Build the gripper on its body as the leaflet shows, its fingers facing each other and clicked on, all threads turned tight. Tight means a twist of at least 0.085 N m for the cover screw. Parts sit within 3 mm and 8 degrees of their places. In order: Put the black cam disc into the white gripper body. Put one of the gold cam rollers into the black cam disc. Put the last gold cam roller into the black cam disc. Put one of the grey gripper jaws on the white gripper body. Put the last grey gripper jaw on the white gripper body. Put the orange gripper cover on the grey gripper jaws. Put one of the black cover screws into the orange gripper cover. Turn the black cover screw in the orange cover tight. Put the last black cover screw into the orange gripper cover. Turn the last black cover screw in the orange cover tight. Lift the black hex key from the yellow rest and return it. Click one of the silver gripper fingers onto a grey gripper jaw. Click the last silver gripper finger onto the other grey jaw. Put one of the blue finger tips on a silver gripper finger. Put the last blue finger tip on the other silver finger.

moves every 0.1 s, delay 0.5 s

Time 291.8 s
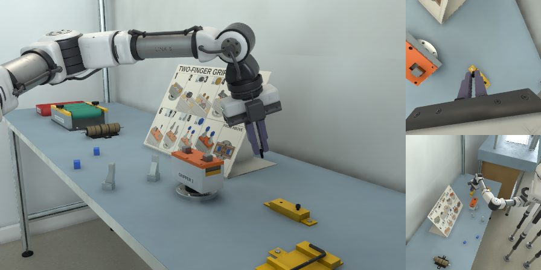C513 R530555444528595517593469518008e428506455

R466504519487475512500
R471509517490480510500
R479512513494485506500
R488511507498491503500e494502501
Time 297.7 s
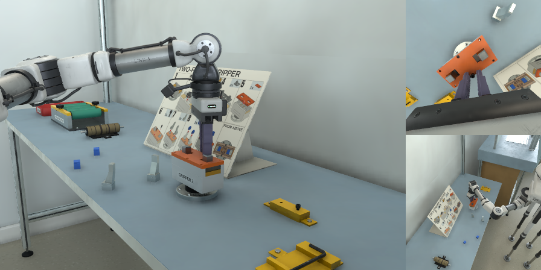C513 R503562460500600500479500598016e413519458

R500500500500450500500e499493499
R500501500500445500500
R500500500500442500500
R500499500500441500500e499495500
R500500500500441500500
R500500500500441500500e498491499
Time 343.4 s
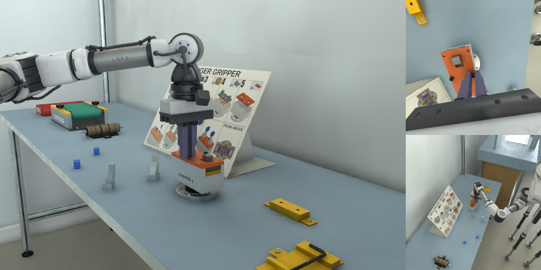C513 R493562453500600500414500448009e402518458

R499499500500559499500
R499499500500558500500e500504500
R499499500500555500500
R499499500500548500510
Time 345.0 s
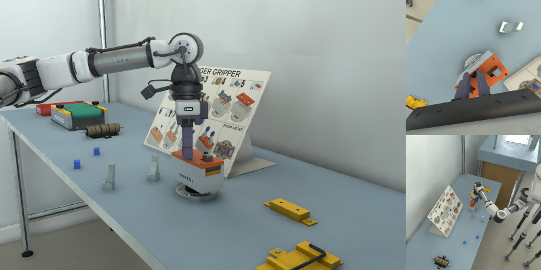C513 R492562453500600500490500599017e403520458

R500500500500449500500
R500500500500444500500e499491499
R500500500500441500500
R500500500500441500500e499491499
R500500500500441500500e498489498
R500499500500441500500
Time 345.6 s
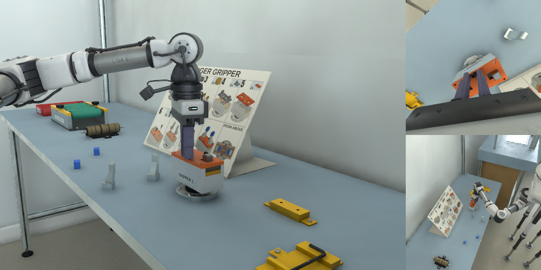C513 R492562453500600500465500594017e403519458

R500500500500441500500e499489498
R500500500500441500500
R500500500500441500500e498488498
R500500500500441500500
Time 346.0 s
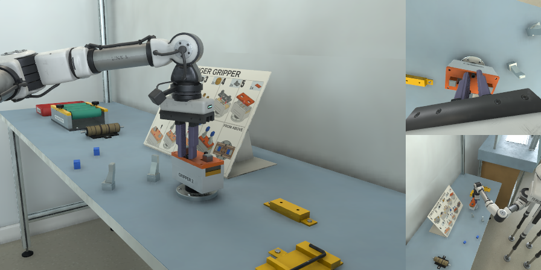C513 R493562453500600500408500540017e402516457

R500500500500441500500e499486497
R500500500500441500500
R500499500500441500500e499485496
R500500500499441499500
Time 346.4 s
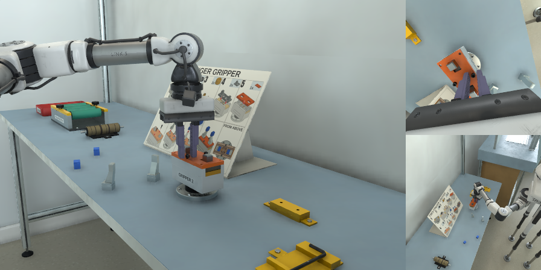C513 R492562453500600500409500458017e402511456

R500500501500441499500e499486496
R500500500500441500500
R500499500500441500500
R500500500499441500500e500498499
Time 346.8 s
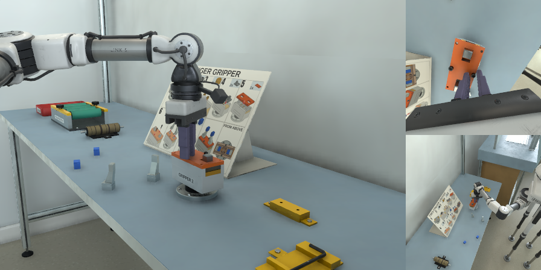C513 R492562453500600500470500405017e401506455

R500500500499441500500
R500500500500440500500
R500500500500441500500e500502501
R500500500500441500500
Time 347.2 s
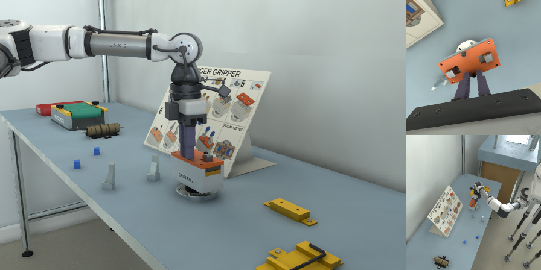C513 R492562453500600500550500414017e401501454

R500501500500441500500e499503501
R500500500500441500500e500503501
R500500500500445499500
R500500500500453500500
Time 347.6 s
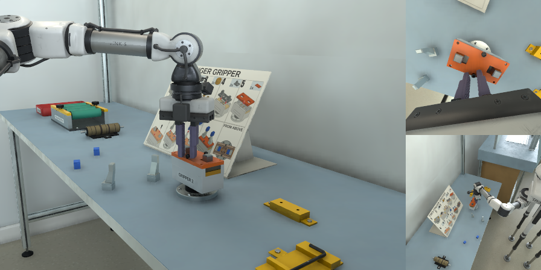C513 R493562453500600500595500469017e401499453

R500500500500471500500
R500500500500488500500
hold
R500500500500500500483
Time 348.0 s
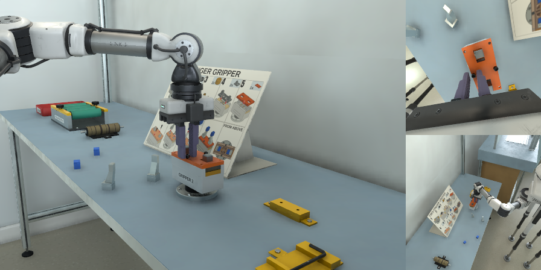C513 R492562453500600500586500550017e401500453

hold
hold
hold
R500500500500504500500e500498499
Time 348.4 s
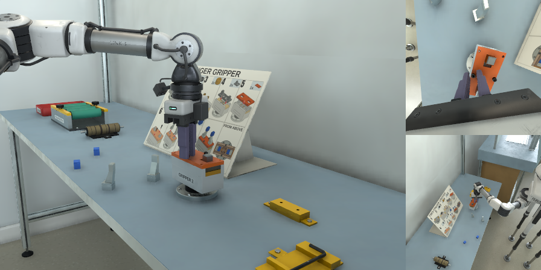C513 R493562453500600500547500588017e401499453

R500500500500519500500e499503501
R500500500500537500500
R500500500500550500500e499513504
R500500500500556500500
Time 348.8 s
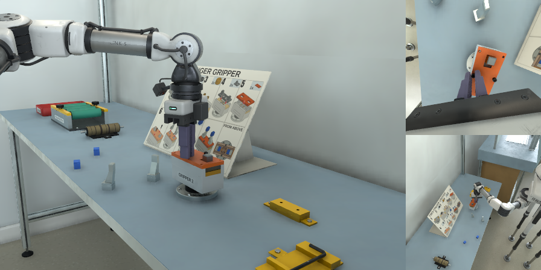C513 R492562453500600500547500588009e401499453

R500501499500558500500e500514504
R500501499500559500500
R500501499500559500500e501512503
R499501499500559500500
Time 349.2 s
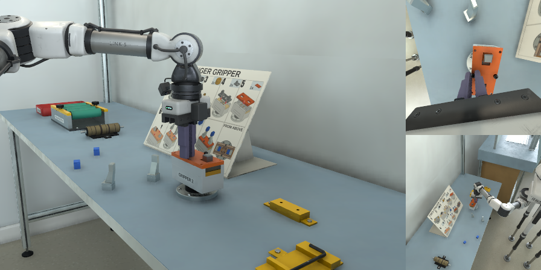C513 R492562453500600500568500574009e401500454

R499501499500559501500e501512503
R499501499500559501500
R499501499500559501500e502510502
R499501499500559501500
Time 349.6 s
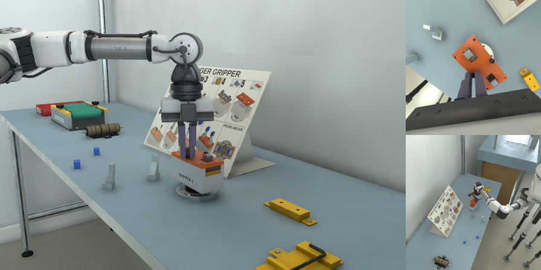C513 R493562453501600500600499502009e401506455

R499501499500559501500e501508501
R499500500500559500500
R499500500500559500500e500508501
R499500500500559500500
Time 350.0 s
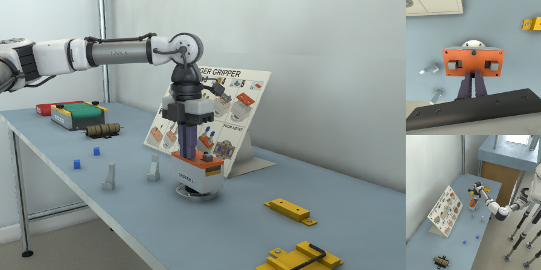C513 R493562453501600500569500427009e402511456

R499500500500559501500e501507501
R499500500500559500500
R499500500500559500500e501507501
R499500500501559500500
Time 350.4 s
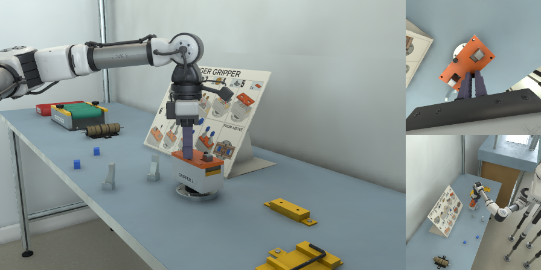C513 R493562453501600500492500400009e402515457

R499500500501559500500e498496500
R499500501500559500500e498490499
R499500501500559500500e499493499
R500500501500559500500
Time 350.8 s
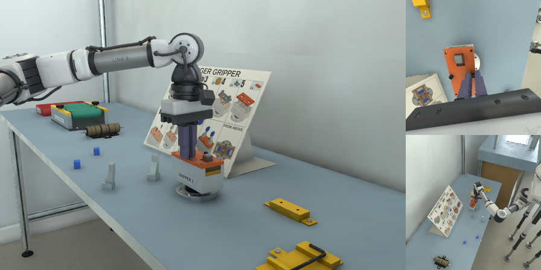C513 R493562452500600500421500439009e403519457

R500500500500559500500e500507501
R500500500500559500500
R500500500501555500500e501503500
R500500500500548500510
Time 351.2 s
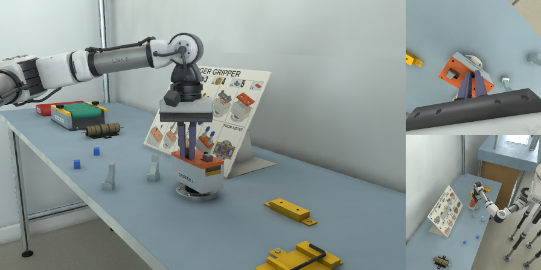C513 R493562452500600500402500518009e402518458

R500500500500529500508
R500500500500512500500
hold
hold
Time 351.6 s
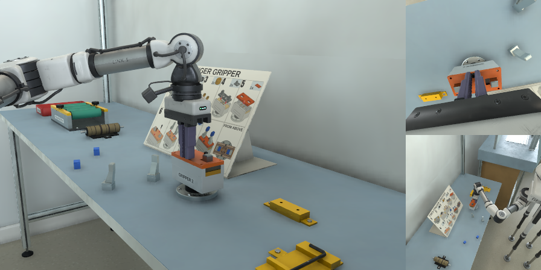C513 R492562453500600500439500579009e403521458

hold
hold
hold
R500500500500481500500e498497500
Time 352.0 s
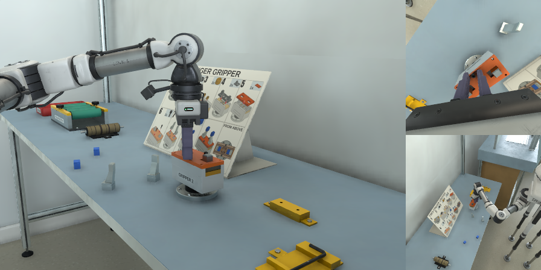C513 R492562453500600500490500599019e403522458

R500500500500461500500
R500500500500448500500e498492499
R500501500500444500500
R500500500500442500500e499491499
R500499500500441500500
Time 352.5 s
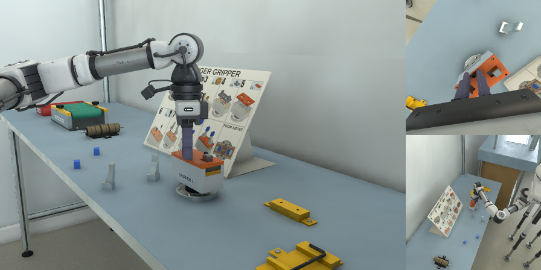C513 R492562453500600500488500599017e403522458

R500499500500441500500e498490499
R500501500500441500500
R500500500500441500500e498492499
R500500500500441500500e498491499
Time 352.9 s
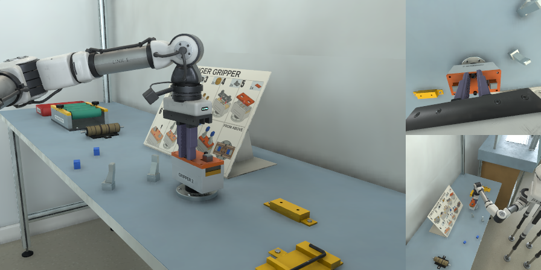C513 R492563453500600500425500566017e403520458

R500499501500441500500
R500500500500441500500e498489498
R500500500500440500500
R500500500500440500500e498487497
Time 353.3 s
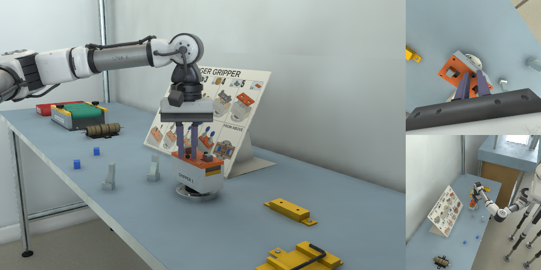C513 R493563452500600500401500488017e402516457

R500500500500441500500
R499500500500441500500e499486497
R500499500500441500500
R500499500500441500500e499487497
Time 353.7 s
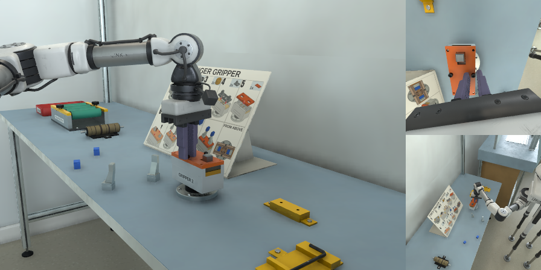C513 R493563453500600500442500419017e402513457

R501500500499441500500e500486496
R500500501500441500500
R500500500500441500500e499484495
R500500500500441499500
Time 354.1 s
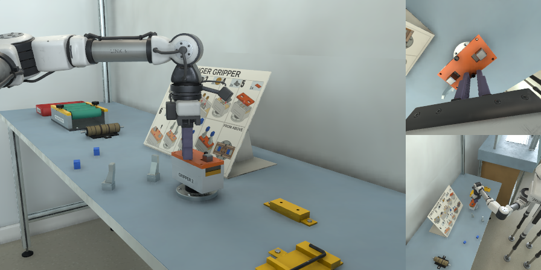C513 R492562453500600500522500402017e401508456

R500500500500441499500e499500500
R500500500500441500500
R500500500499441500500e500503501
R500500500500442500500e500503501
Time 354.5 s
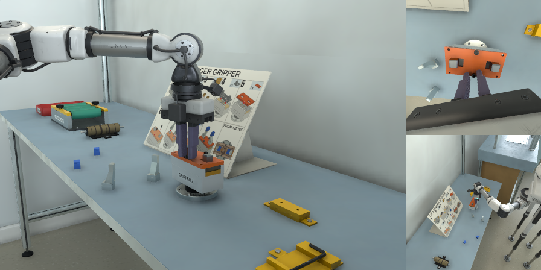C513 R492562453500600500587500451017e401502454

R500500500500445500500
R500500500500453500500e500491497
R500500500500471500500
R500500500500488500500
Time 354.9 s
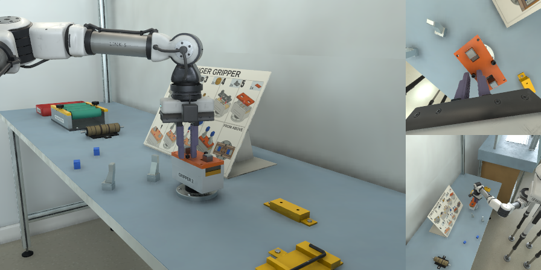C513 R493562453500600500595500532017e401500453

hold
R500500500500500499483
hold
hold
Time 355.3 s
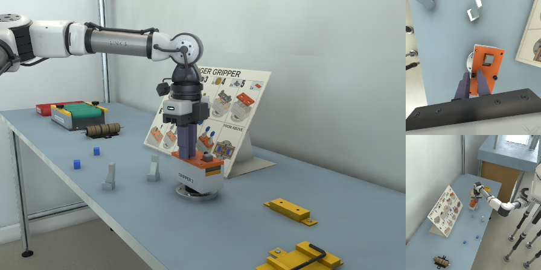C513 R492563453500600500551500586017e402499453

hold
hold
hold
R500500500500503501500
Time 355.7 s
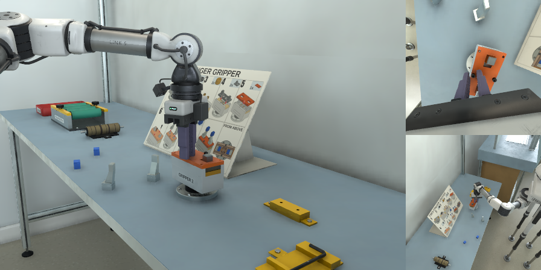C513 R493563453501600500546500589017e401498453

R500500500500519501500
R500500500500537500500e500509503
R500500500500550500500
R500500500500556500500
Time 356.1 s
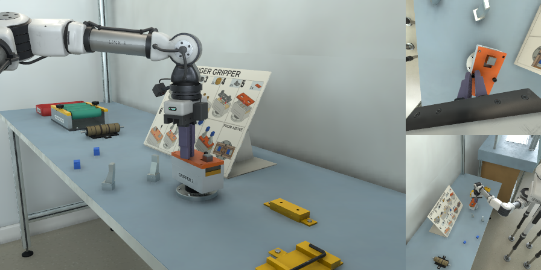C513 R492562453501600500547500589009e401498453

R500500500500558500500e500515504
R500500499500559500500
R500500499500559500500e500512503
R499500499500559500500
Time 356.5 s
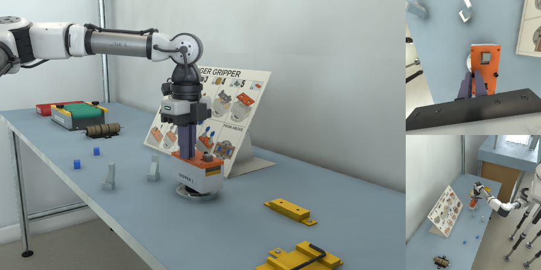C513 R493562453500600500574500568009e401500453

R499500499500559500500e501512503
R499500499500559501500
R499500499500559501500e502509502
R499500499500560501500
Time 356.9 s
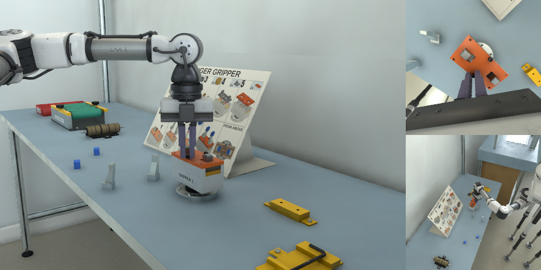C513 R493562453500600500600500503009e401506455

R499500500500560500500e501508501
R499500500500559500500
R499500500500559500500e501508501
R499500500500559500500
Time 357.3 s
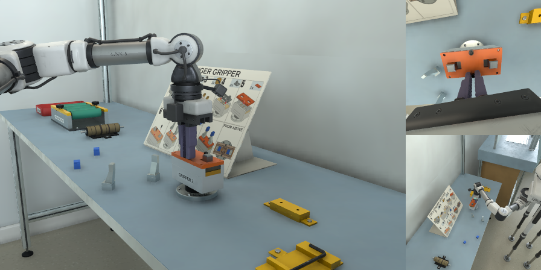C513 R493562453500600500561500421009e401511456

R499500500500559500500e501508501
R499500500501559500500
R499500500501559500500e500507501
R499500500500559500500
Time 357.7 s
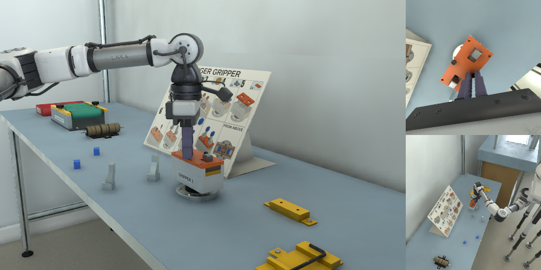C513 R493562453501600500482500402009e402515457

R499500500500559501500e501500500
R499500500500559500500e499490499
R499500500500559500500e498491499
R500500500500559500500
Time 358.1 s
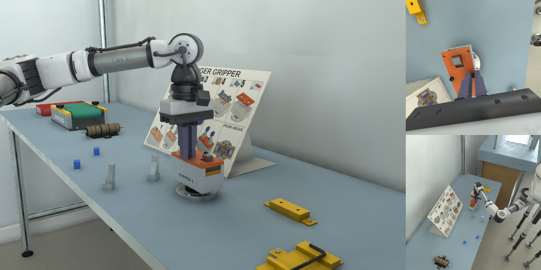C513 R493562453501600500415501448009e403519458

R500500500500559500500e501504500
R500500500500558500500
R500500500500554500500
R500500500500548500510e500506501
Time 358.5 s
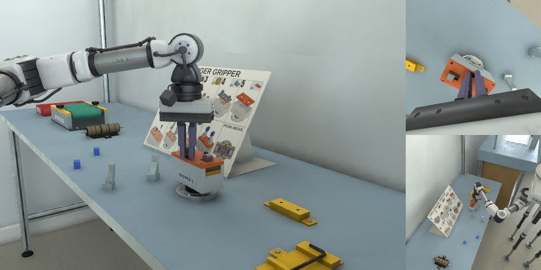C513 R493563452500600500404500528009e403519458

R500500500500530500508
hold
hold
R500500500500500500500
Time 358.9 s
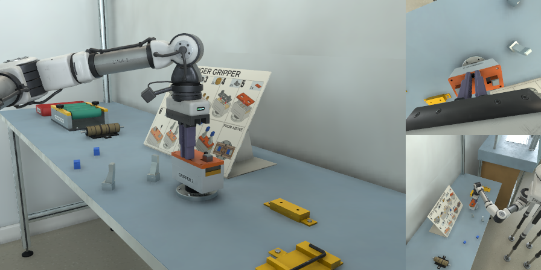C513 R492563453500600500455500589009e403520458

hold
hold
hold
R500500500500482500500
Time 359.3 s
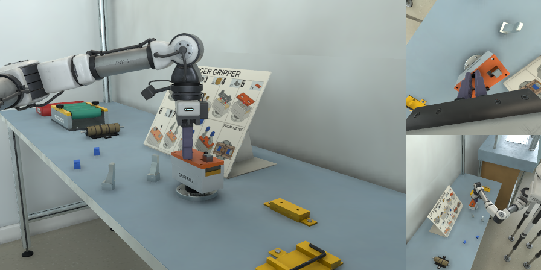C513 R492563453500600500489500599009e403522458

R500500500500463500500e498494499
R500500500500450500500
R500500500500444500500
R500499500500441500500e498493500
R500500500500441500500
R500500500500441500500e497490499
